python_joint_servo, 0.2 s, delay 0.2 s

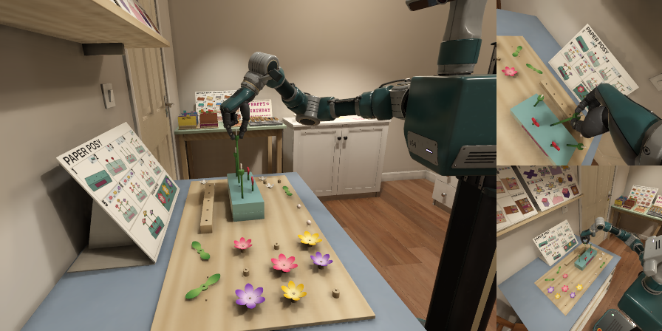R joints 76 41 -51 101 68 -87 21, 585 -100 232, 1 -1 -100, 87 50 0, 4, tips 15 32 124, 16 58 125, 7 45 63, -10 43 56, -22 41 51. Torso joints 616. Base. Camera 490 691 404, 7 -94 -32, -100 -7 -3
arm.servo_j([1.327, 0.707, -0.883, 1.765, 1.193, -1.524, 0.366])
arm.gripper.move(0.004)
arm.move_thumb(0.015, 0.032, 0.124)
arm.move_index(0.016, 0.058, 0.125)
arm.move_middle(0.007, 0.045, 0.063)
arm.move_ring(-0.010, 0.043, 0.056)
arm.move_little(-0.022, 0.041, 0.051)
torso.move(0.616)
base.move(0.000, 0.000, 0.000)

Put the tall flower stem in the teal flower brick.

arm.servo_j([1.305, 0.714, -0.887, 1.776, 1.182, -1.507, 0.367])
arm.gripper.move(0.000)
arm.move_thumb(0.017, 0.044, 0.121)
arm.move_index(0.018, 0.047, 0.121)
arm.move_ring(-0.011, 0.043, 0.056)
arm.move_little(-0.021, 0.041, 0.051)
